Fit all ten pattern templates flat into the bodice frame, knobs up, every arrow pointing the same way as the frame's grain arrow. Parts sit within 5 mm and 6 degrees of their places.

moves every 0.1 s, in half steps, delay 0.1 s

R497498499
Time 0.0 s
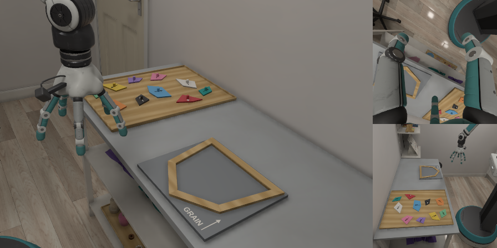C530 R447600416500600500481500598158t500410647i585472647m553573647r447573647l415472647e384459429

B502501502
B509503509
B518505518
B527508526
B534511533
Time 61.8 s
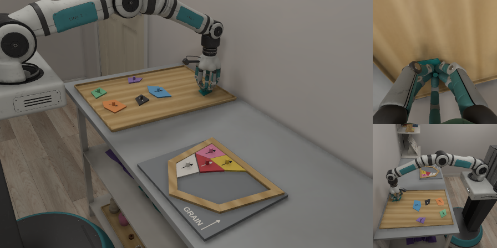C530 R529651590500600500567500574014t500485646i514496647m509512647r491512647l486496647e452554533

Rt500505501i494502500m497495500r503496500l506502500
Rt500505500i498500499m499499499r504495499l502500499
R499490498t500502500i497501499m498497499r501498499l503501499
R498480496t500508494i486504491m491488491r508489492l514504491
R498460492t500516489i476508483m485479483r514480483l524508483
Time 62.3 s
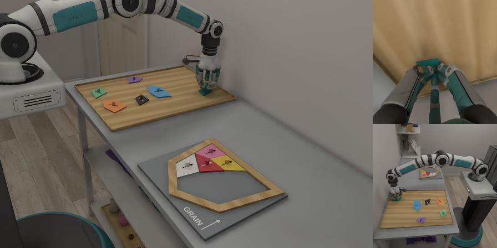C530 R529650590500600500567500574009t500488648i512496648m508511648r492511648l488496648e452554533

R496448480t500521485i469510476m481474476r518475477l531510476
R494446455500502500500i471510477
R492454430l529509477
R488468409500504500500
R486484397500506500500
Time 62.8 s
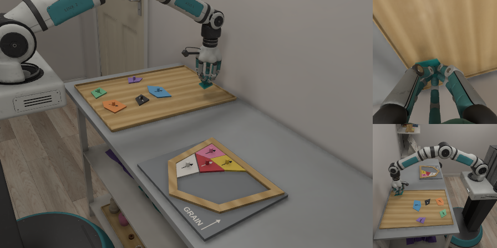C530 R528638577500600500568499573006t500490646i510497647m507509647r493509646l490497647e449535525

R486494392498508501500
R486498392498508501500
R487498394500506500500
R487498394500506500500
R486498392498508501500
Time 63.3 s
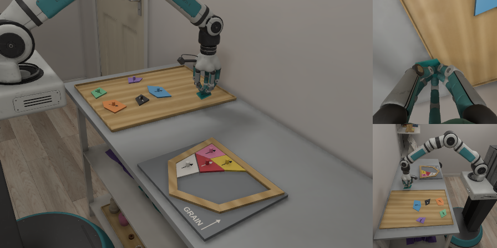C530 R524638549501600500573499569006t500490646i510497647m507509647r493509646l490497647e446520511

R484498393498508501500
R485496395500506500500
R487498394500506500500
R487498394498506501500
R487498394498506501500
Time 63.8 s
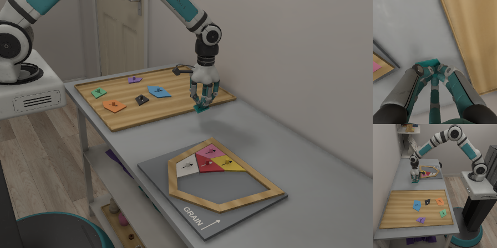C530 R521638520500600500577500564006t500490646i510497647m507509647r493509646l490497647e443512499

R485498395500506500500
R485498395500508500500
R485498395498508501500
R485498395498506501500
R487498394500506500500
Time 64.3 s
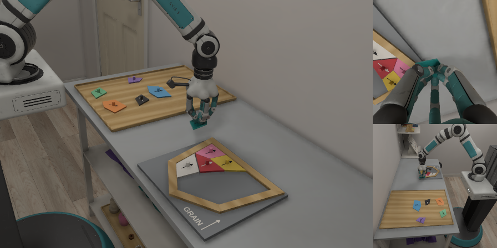C530 R517638492500600500581500559006t500490646i510497647m507509647r493509646l490497647e440508486

R485498395500506500500
R485498395498506501500
R485498395498506501500
R485500395500508500500
R485502395499508498500
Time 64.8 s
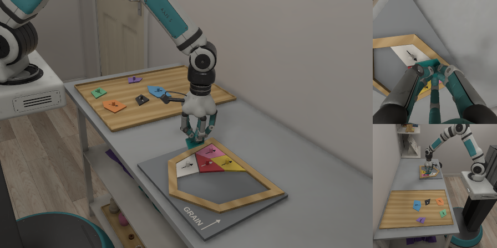C530 R513638464500600501584500554006t500490646i510497647m507509647r493509646l490497647e439507474

R485508395497506499500
R486514397498506501500
R488518409500506500500
R487522425
R491516453497502499500
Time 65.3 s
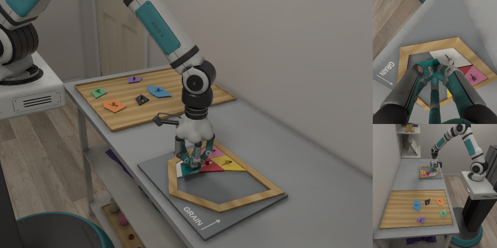C530 R511641441500600501587500550006t500490646i510497647m507509647r493509646l490497647e439509464

R495510478
hold
R497500499
hold
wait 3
R497496504
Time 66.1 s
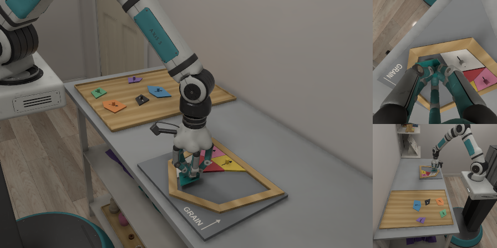C530 R510644436500600500587500549006t500490646i510497647m507509647r493509646l490497647e440511461

R497496506
hold
hold
hold
R498508501502504499500
R498516501502508499500
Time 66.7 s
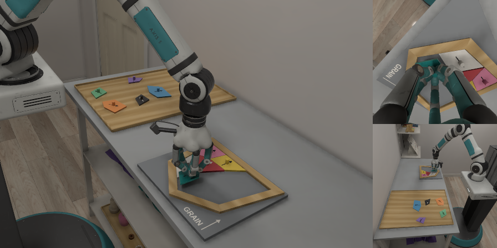C530 R510644437500600500587500549006t500490646i510497647m507509647r493509646l490497647e441511461

R498520501500506500500
R498518501
R496516502
R496510502
R494504501
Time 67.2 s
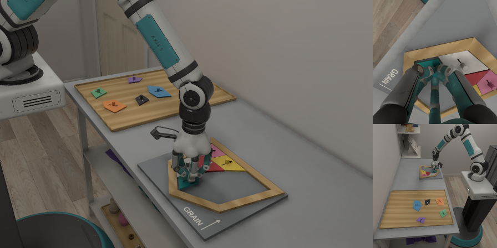C530 R510649437500600500589500546006t500490646i510497647m507509647r493509646l490497647e443513460

R492502502
hold
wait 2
Rt500510494i485506490m490487490r509487490l516505490
R497500499t500501500i499500500m500499500r500499500l501500500
Rt500499500i501500500m500501500r500501500l499500500
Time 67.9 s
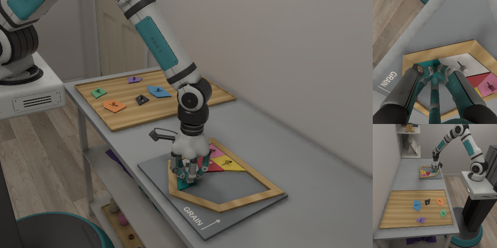C530 R509650437500600500589500546010t500488647i512496648m508511648r492511647l488496648e443513460

hold
Rt500499499i500500499m500500499r500500499l500500499
R498498501i500500499m500500499r499500499l499500499
R498488501t500495499i504498499m503504499r497503499l495498499
R496476502t500491500i509497499m505507499r495507499l491497499
R495454507r496506500l493497500
R493438517500498500500t500496501i505499501m503503501r498504501
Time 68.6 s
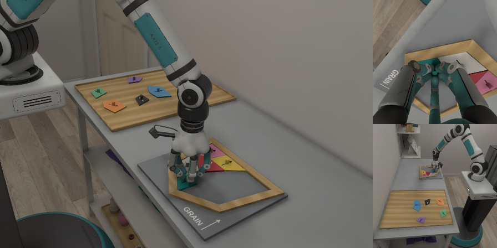C530 R509645438500600500589500546023t500480646i518494646m511516646r489516646l481494646e440510461

R486432542500492500500i501500501m501501501r499501501l499500501
R477436567500488500500t500501500
R470452588500484500500
R466472597500480500500
R466488602501478502500
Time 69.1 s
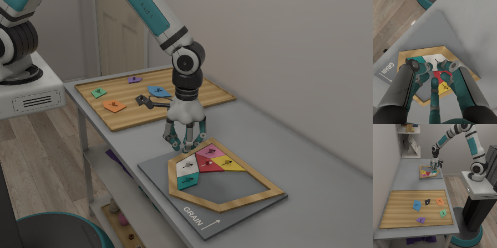C530 R503631456500600499583500556026t500480646i519494647m513517647r488517647l480494647e429500472

R466494602501478502500
R466498602502478499500
R464498603502478499500
R466498602501478502500
R466498602501478502500
